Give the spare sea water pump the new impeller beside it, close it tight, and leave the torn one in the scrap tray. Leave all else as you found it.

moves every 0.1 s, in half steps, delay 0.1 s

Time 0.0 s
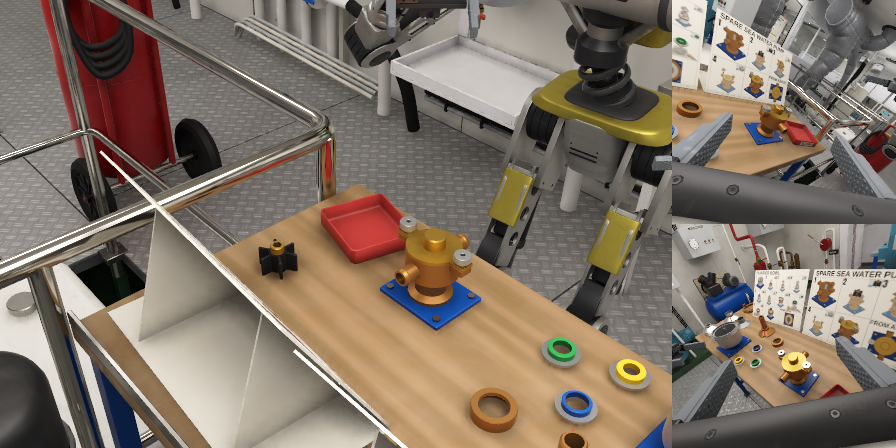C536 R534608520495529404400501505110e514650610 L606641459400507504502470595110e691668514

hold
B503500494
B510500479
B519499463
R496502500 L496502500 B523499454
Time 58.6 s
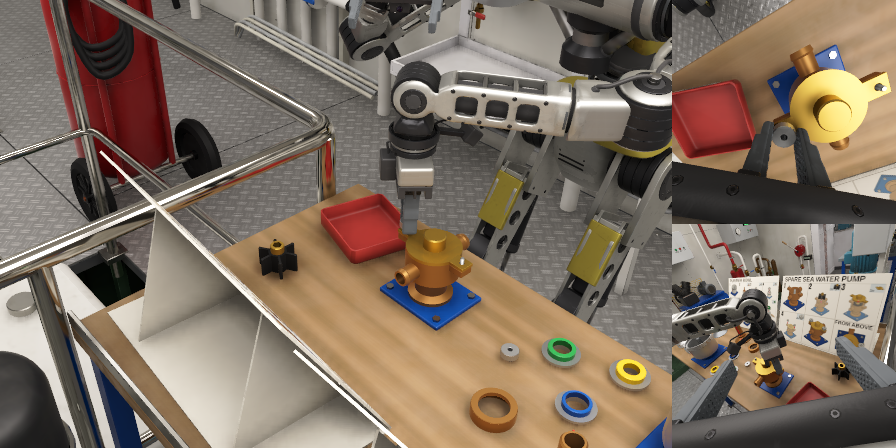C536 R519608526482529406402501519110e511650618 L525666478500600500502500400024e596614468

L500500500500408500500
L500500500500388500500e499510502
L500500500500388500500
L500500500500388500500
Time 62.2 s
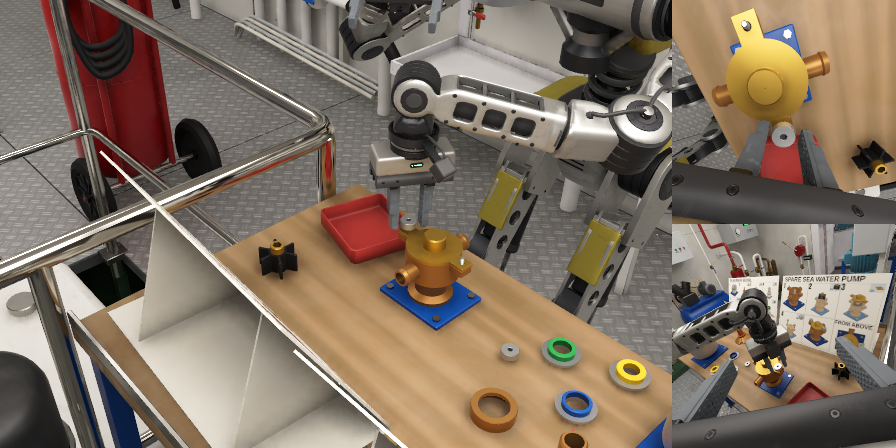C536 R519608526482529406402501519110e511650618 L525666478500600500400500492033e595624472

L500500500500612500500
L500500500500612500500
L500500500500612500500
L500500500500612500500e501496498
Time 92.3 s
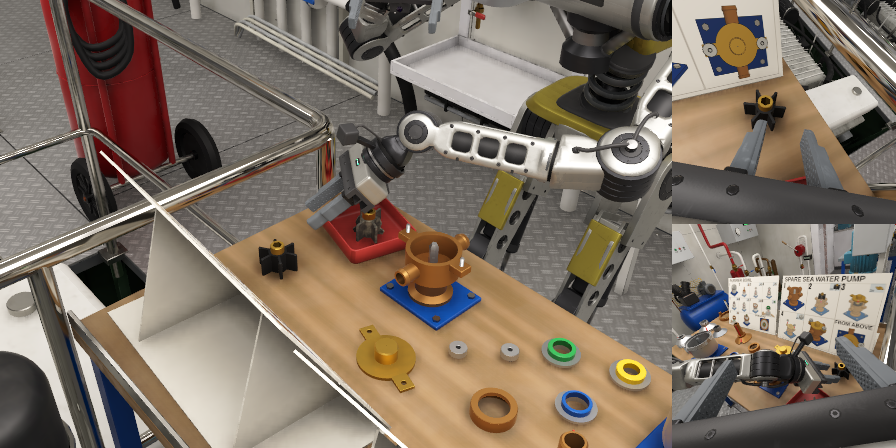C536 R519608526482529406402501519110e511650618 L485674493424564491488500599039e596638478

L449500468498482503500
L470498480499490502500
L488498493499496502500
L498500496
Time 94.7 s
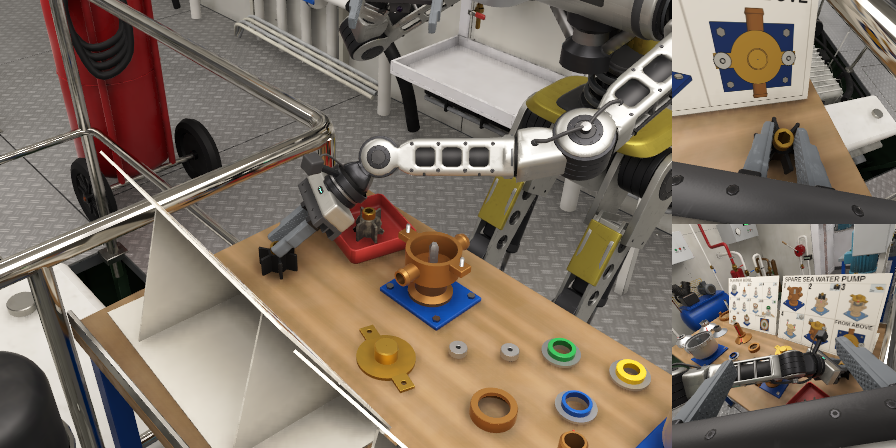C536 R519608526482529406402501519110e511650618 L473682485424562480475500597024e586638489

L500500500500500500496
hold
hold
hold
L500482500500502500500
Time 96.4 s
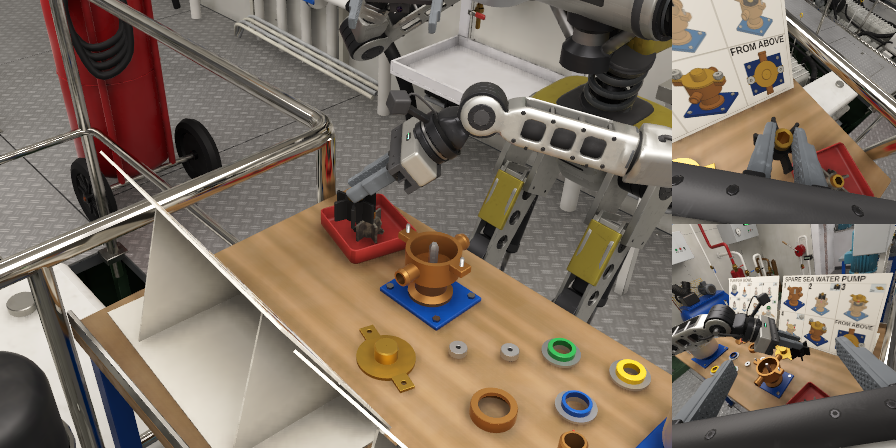C536 R519608526483529406402501519110e511650618 L506650476422562508511501599019e616628460

L597506473503522499500
L592510473501518498500
L583516476500514500500
L557520485500510500500
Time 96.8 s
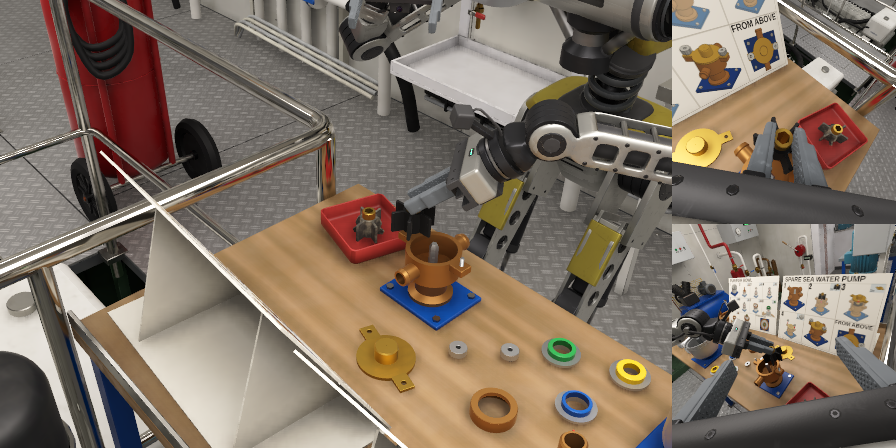C536 R519608526482529406402501519110e511650618 L526652470424562519524500597019e637627455

L528522491500506500500
L508516498
L503508499
hold
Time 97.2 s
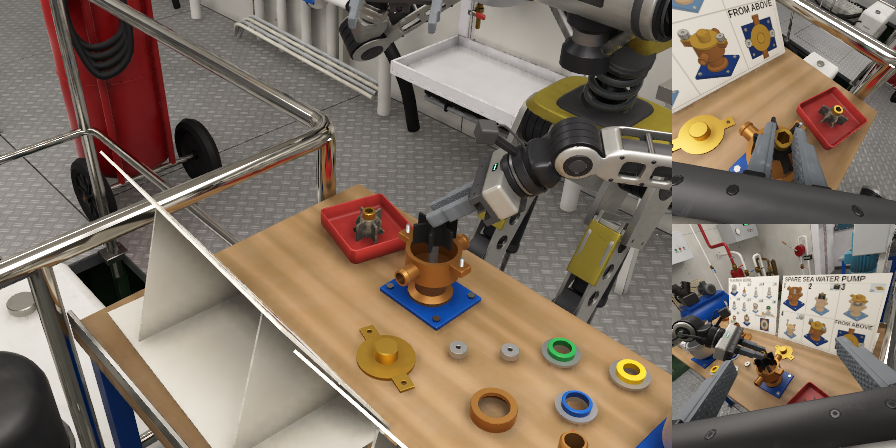C536 R519608526482529406402501519110e511650618 L532655469425562522528501596019e645627455

hold
L501510498
L501518498
L500522500
L500520500
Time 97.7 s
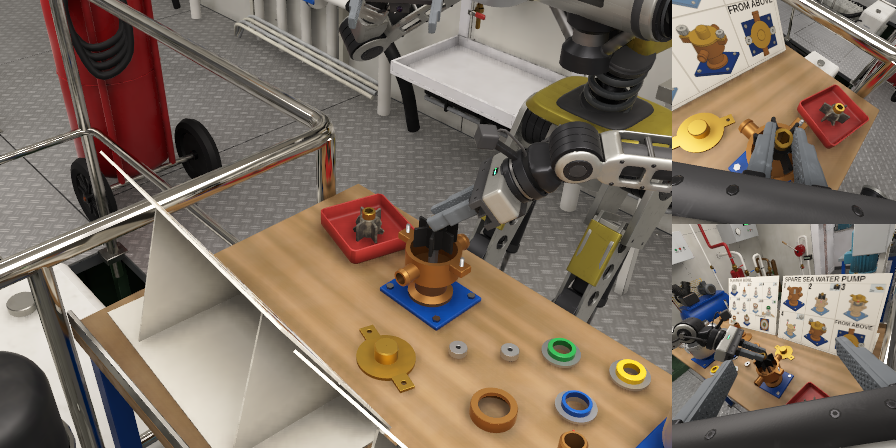C536 R519608526482529406402501519110e511650618 L532657469425562522528501596019e645628456

hold
L500504500
hold
hold
L500512500
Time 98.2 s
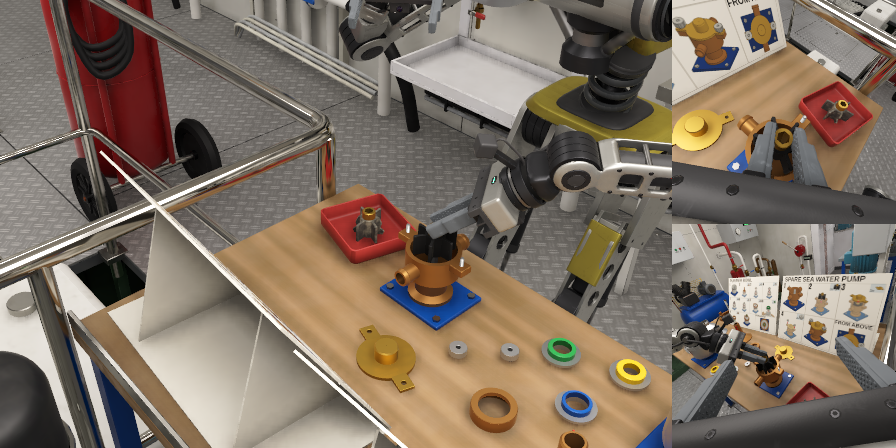C536 R519608526482529406402501519110e511650618 L532660469425562522528500596019e645629456

L500524500
L500530500
L500528500
L500522500
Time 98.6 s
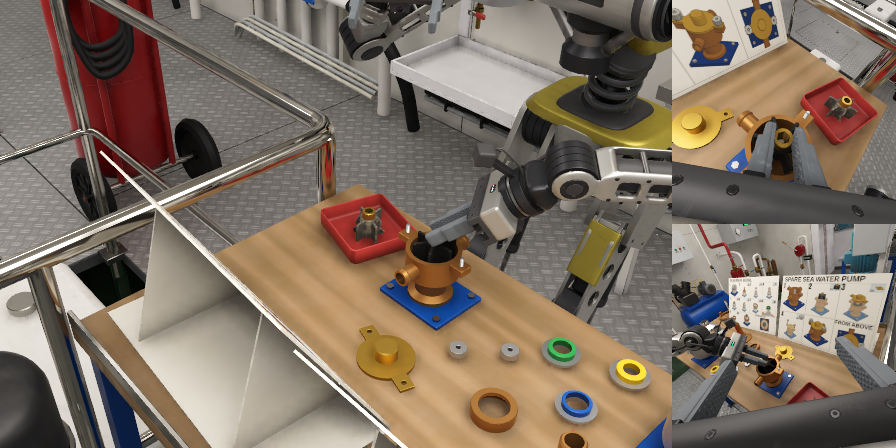C536 R519608526482529406402501519110e511650618 L532664469425562522528501596019e645631456

L500516500
hold
hold
hold
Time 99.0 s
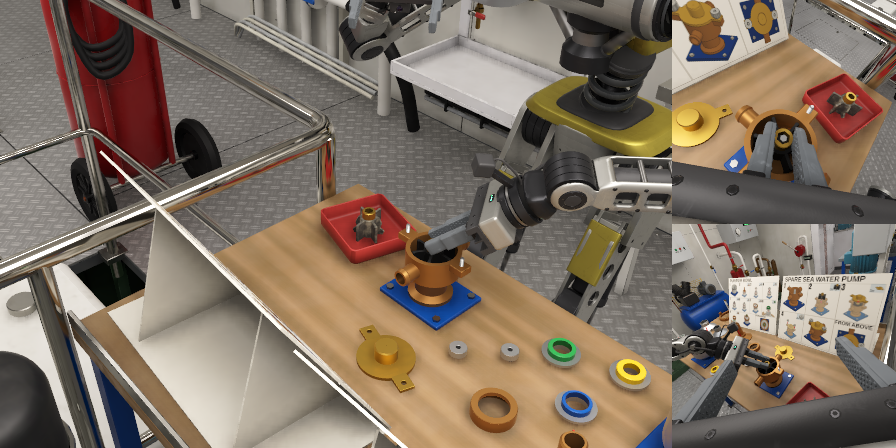C536 R519608526482529406402501519110e511650618 L532667469425562522528501596019e645632457

L500506500501500498517
hold
hold
hold
L500490500
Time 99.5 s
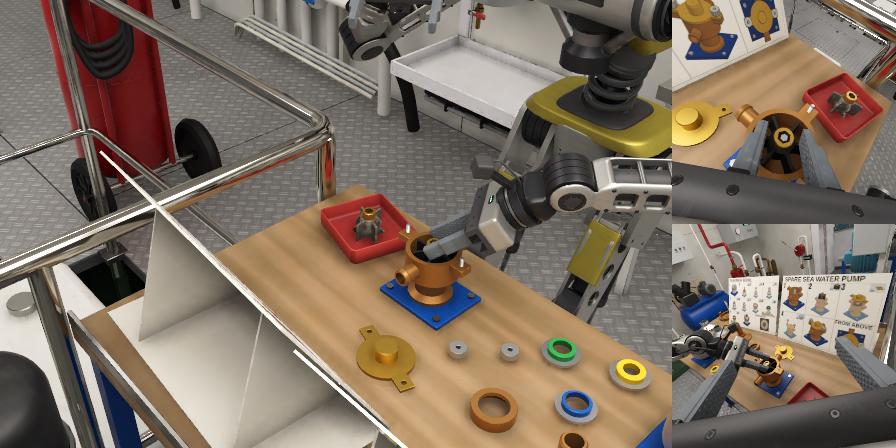C536 R519608526482529406402501519110e511650618 L532668468425562522528500596036e645632457

L499470497
L488456477500498500504
L470458448498494499500
L456470424498492499500
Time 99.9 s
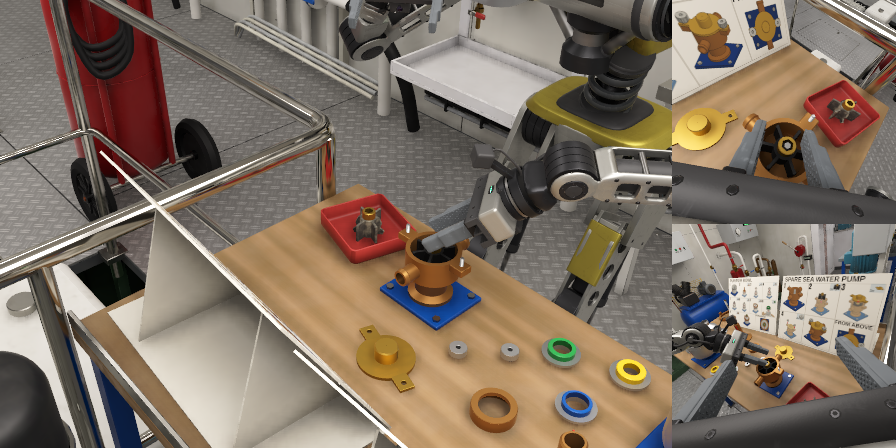C536 R519608526482529406402501519110e511650618 L530661465425563521527500596040e644630456

L451486409500492500500
L450506406500492500506
L450528411498492499500
L458554425498490499504
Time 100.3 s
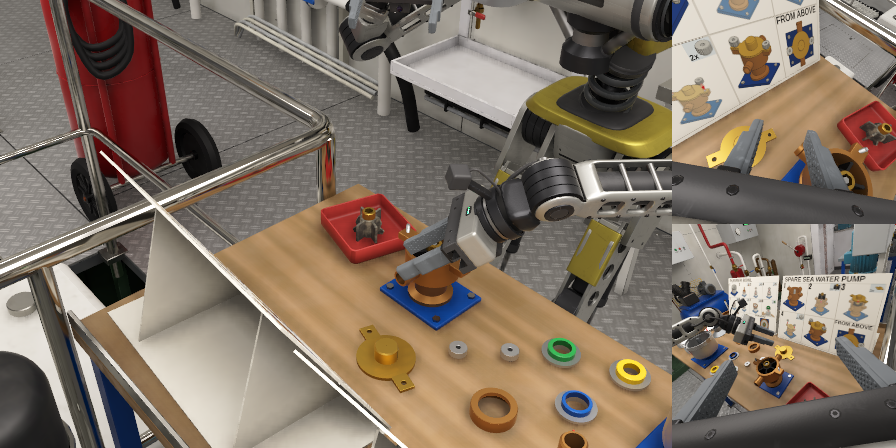C536 R519608526482529406402501519110e511650618 L518661444424563516521500598046e628630457

L471580446498490499500
L484586468498492499500
L493570484500494500500
L497544494500496500500
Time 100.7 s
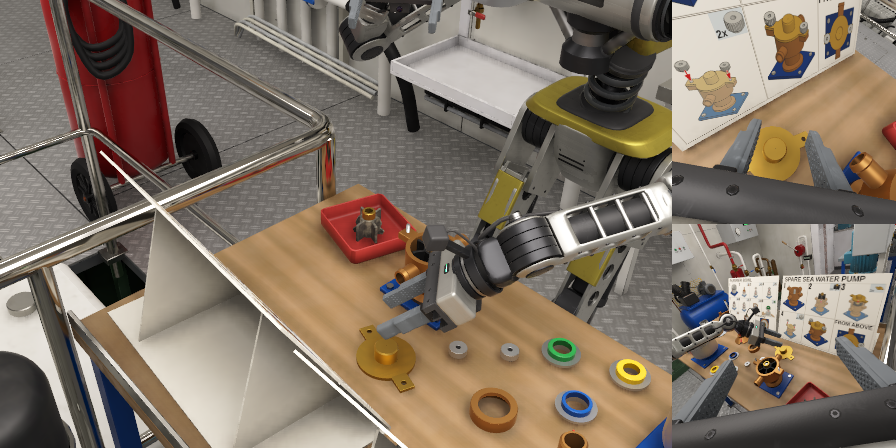C536 R519608526482529406402501519110e511650618 L514675436424564513516500599050e621634461

L501520498
L501504498498498499500
hold
L500500500
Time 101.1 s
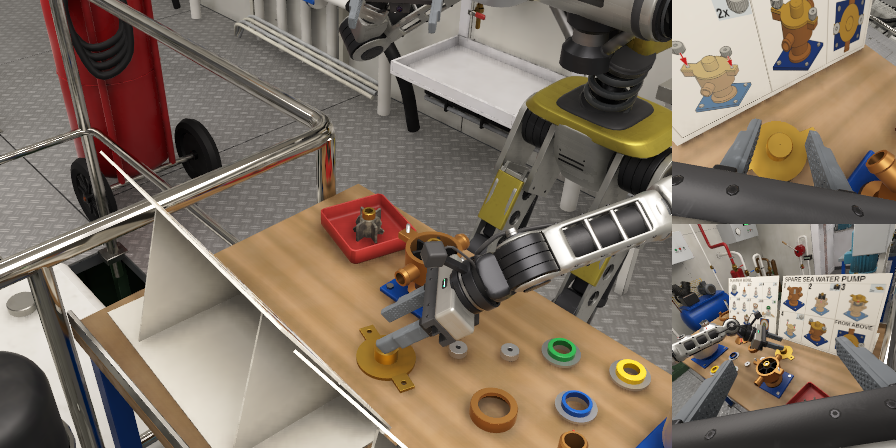C536 R519608526482529406402501519110e511650618 L514679436424564511515500599050e620636462

hold
L500506500500500500497
L500518500
L499526502
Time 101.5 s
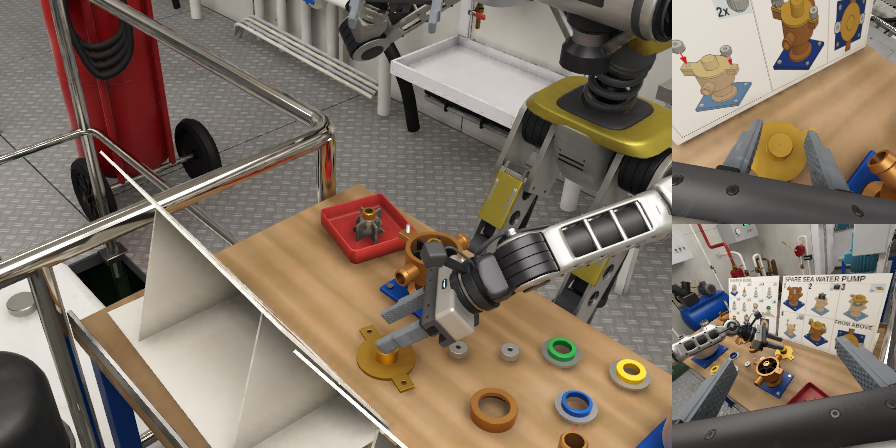C536 R519608526482529406402501519110e511650618 L514680436424564511514500599047e620636462

L499528502
L500528500
L500526500
L500520500
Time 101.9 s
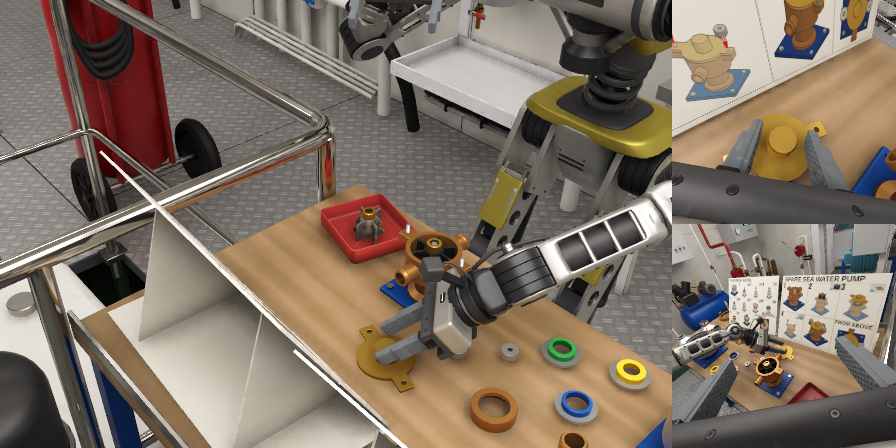C536 R519608526482529406402501519110e511650618 L514687436424564511515500599047e618639464

L500510500
L500504500
L500502500
L500502500500500500460
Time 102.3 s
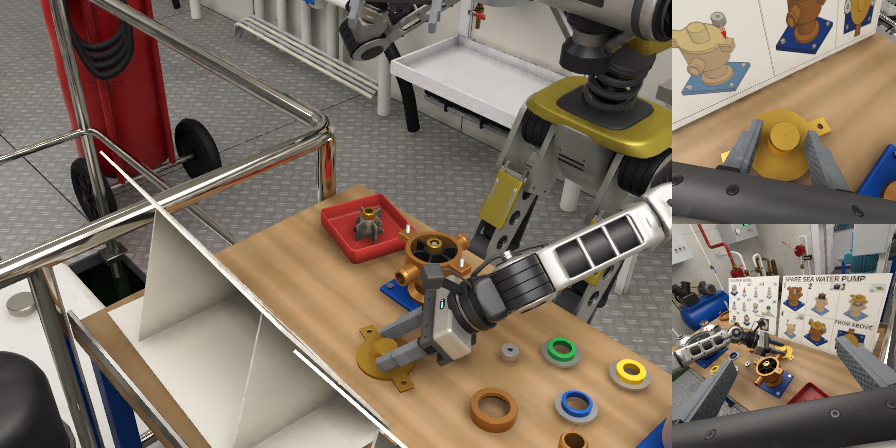C536 R519608526482529406402501519110e511650618 L514688436424564511515500599047e617640465

L500500500500500500460
L500500500500500500460
hold
L500500500
hold
L500500500500500500468
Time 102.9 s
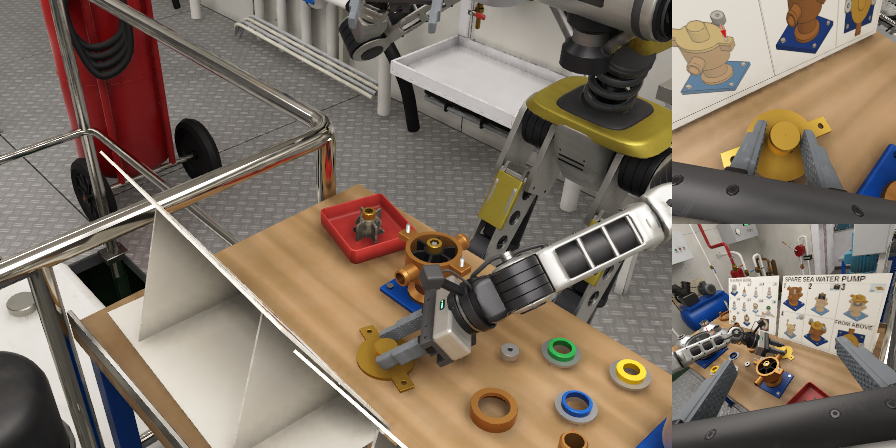C536 R519608526482529406402501519110e511650618 L514689436424564511515500599032e617640465

hold
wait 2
L500476500500498500500
L500450500500496500500
L498414499501492503500
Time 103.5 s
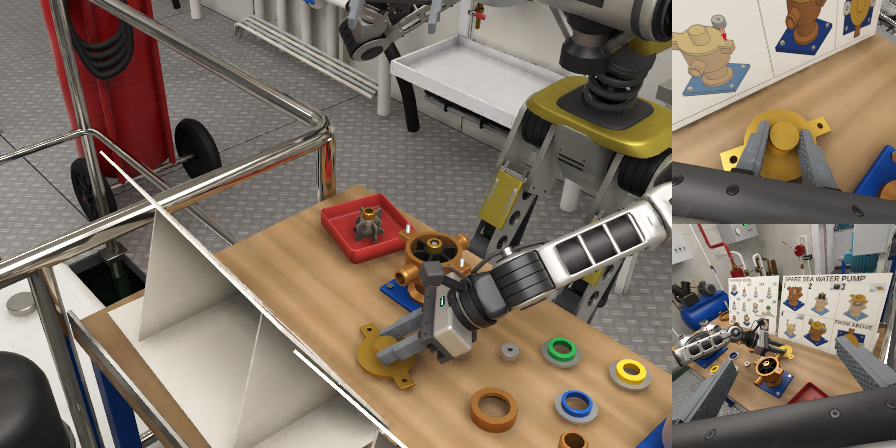C536 R519609526482529406402501519110e511650618 L514686436424564510513501599032e618640464

L502396501500490500500
L507386508500488500500
L512392523500486500500
L526414547502484501500
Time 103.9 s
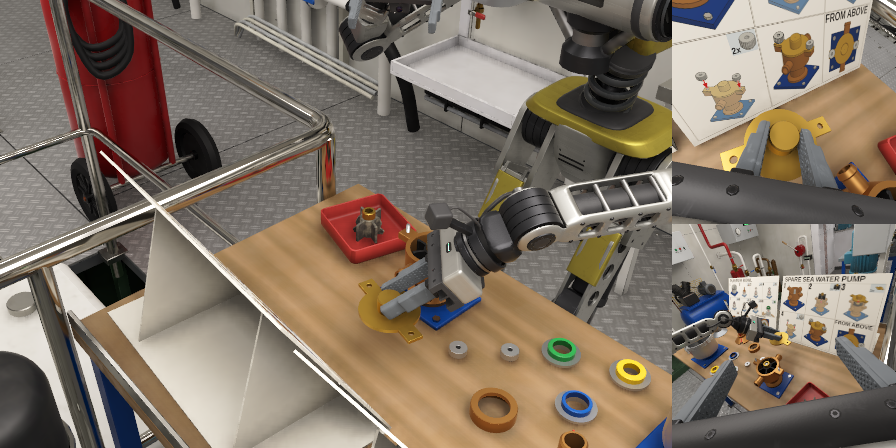C536 R519608526482529406402501519110e511650618 L515664437424564504505501600032e624631459

L539438571502484501500
L548468588502486501500
L551488595502486501500
L551510595502486501500
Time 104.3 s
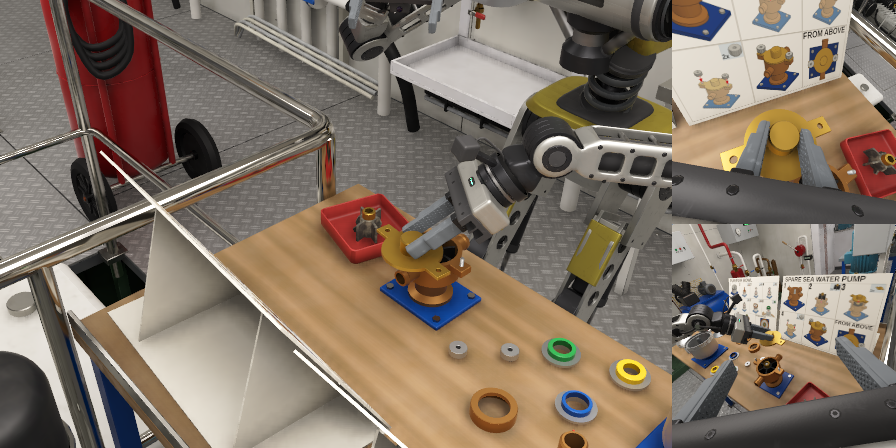C536 R519608526482529406402501519110e511650618 L524653453423564495494501600032e636625455

L546522584500488500500
L530532557500492500500
L513536529502494501500e509514505
L504524509
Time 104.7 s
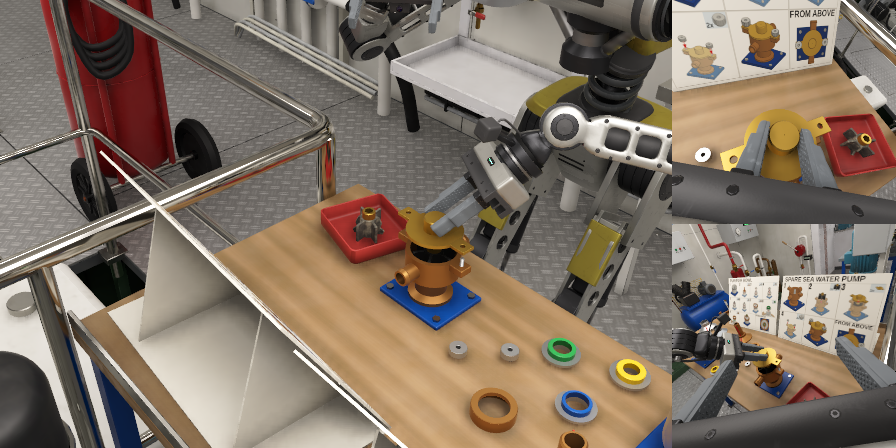C536 R519608526482529406402501519110e511650618 L532658467424564488486501599032e643628455

L501508503
hold
hold
L502506501
L502512501500502500500
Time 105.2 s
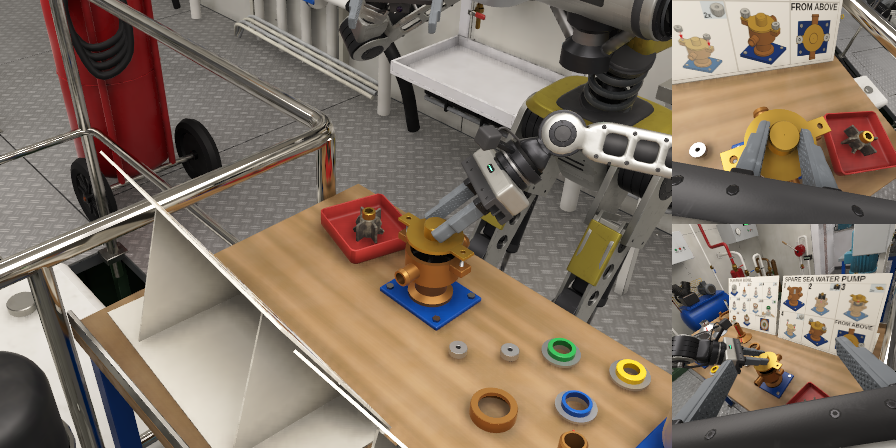C536 R519608526482529406402501519110e511650618 L532660468424564488485500599032e643629456

L500516500
L500516500
L499516502
L500514500
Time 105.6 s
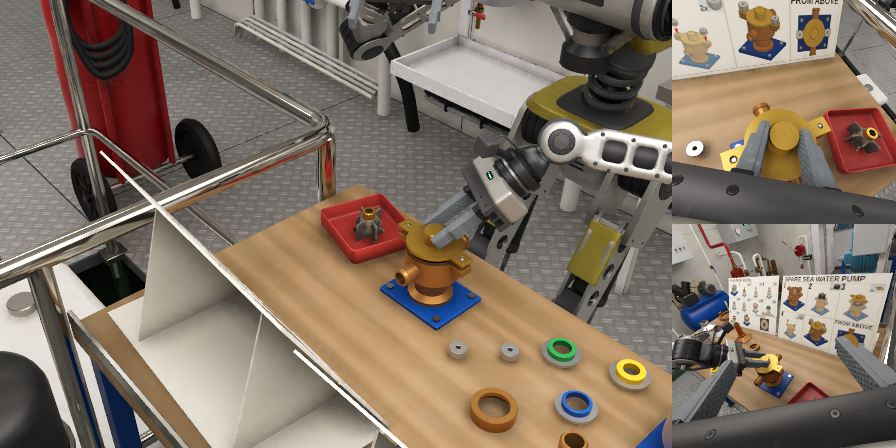C536 R519608526482529406402501519110e511650618 L532664468424564489486500599032e644631456

hold
L502502501
hold
hold
L500502500500500500516
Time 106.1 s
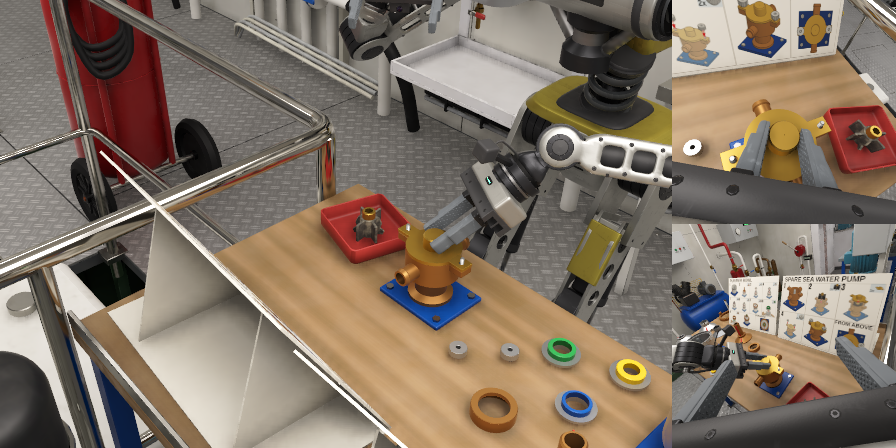C536 R519608526482529406402501519110e511650618 L532666468424564489486500599032e644631457

hold
hold
hold
L500490500
L500472500500498500500
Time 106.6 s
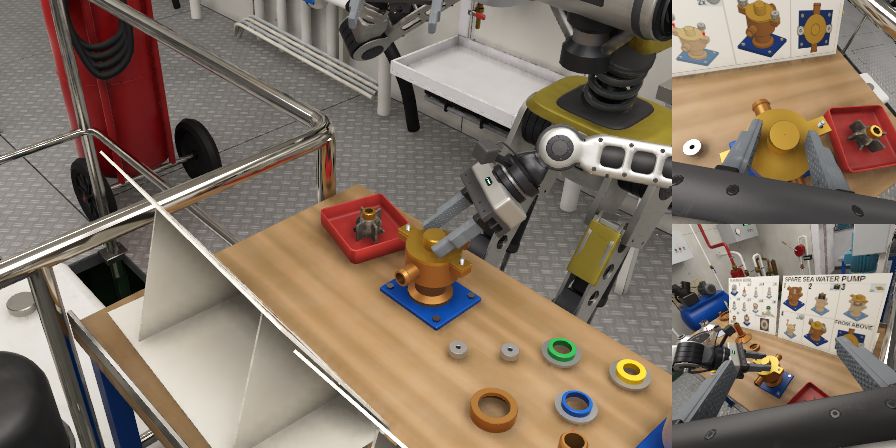C536 R519608526482529406402501519110e511650618 L532666468424564489486500599048e644631457

L502456497505492496500
L501450494510482490500
L503450488514474487500
L505456480515470486500
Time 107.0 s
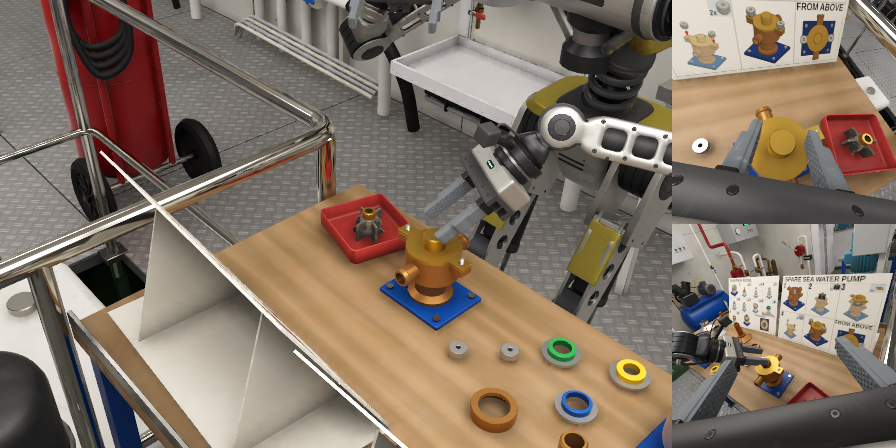C536 R519608526482529406402501519110e511650618 L532658467427567486479497598048e642628456

L508466470517470487500
L509476464518470485500
L512484456516470484497
L512488451516470484500
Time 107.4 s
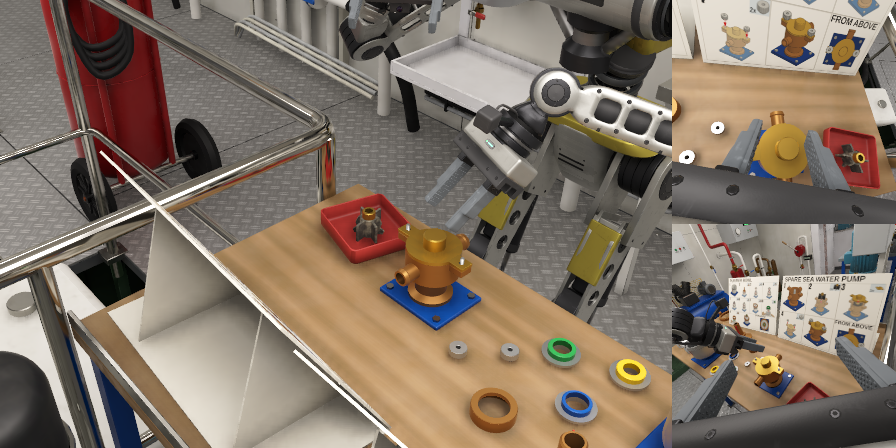C536 R519608526482529406402501519110e511650618 L534650461438576480457489590048e636624455

L514496448517470487500
L516504445515468486500
L515518446516468484500
L512530451516470484500
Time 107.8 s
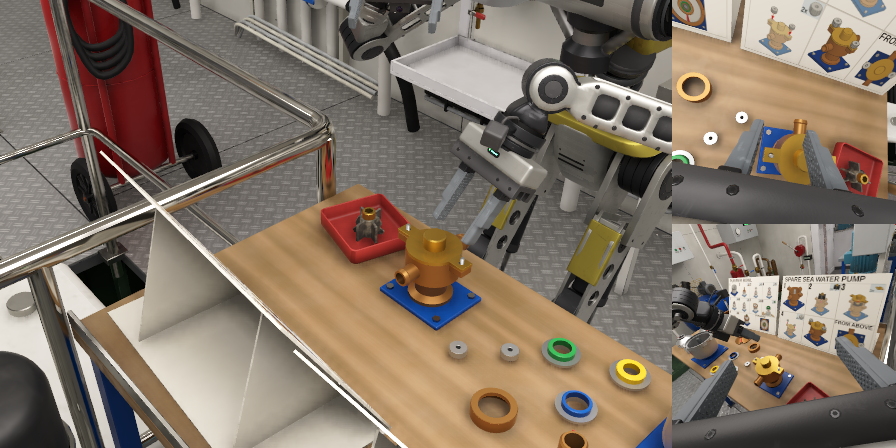C536 R519608526482529406402501519110e511650618 L537649450452585477437485576045e632621454

L511542460515470486500
L510546471515470486500
L507544481517470487500
L504540486517470487500
